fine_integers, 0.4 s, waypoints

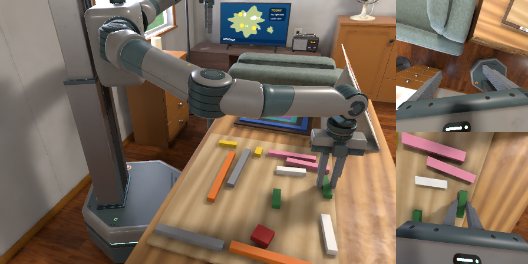R 677 -585 29, 0 0 -100, 96 -27 0, 26. L 433 359 293, 0 0 -100, 0 -100 0, 128. Base. Camera 276 -1203 595, 5 86 -51, 100 -7 -3
67690,-58495,2861,-25020,-18911,-5,2570,43299,35943,29335,-31403,-14,30,12800,0,0,0

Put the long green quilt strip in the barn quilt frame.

67721,-58442,5602,-25026,-18912,-12,1813,43292,35944,29337,-31406,-13,15,12800,5,0,2
